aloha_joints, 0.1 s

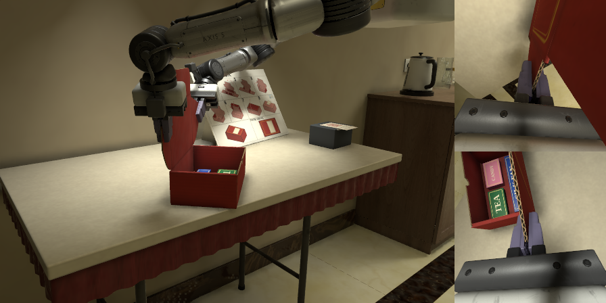R joints 46 30 -73 85 77 -34 -30, 550 -37 158, 27 72 -64, 93 -36 -2, 2. L joints 62 30 -74 53 85 -76 -84, 637 262 174, -7 -25 -97, -98 21 2, 2. Torso joints 474. Base. Camera 621 1006 338, -15 -95 -27, -99 15 1
[1.090, 0.523, -1.286, 0.923, 1.487, -1.330, -1.465, 0.03, 0.800, 0.528, -1.267, 1.491, 1.344, -0.595, -0.525, 0.03, 0.474, 0.000, 0.000, 0.000]

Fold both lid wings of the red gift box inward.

[1.064, 0.585, -1.283, 1.048, 1.462, -1.267, -1.248, 0.00, 0.733, 0.533, -1.232, 1.594, 0.963, -0.581, -0.120, 0.00, 0.474, 0.000, 0.000, 0.000]
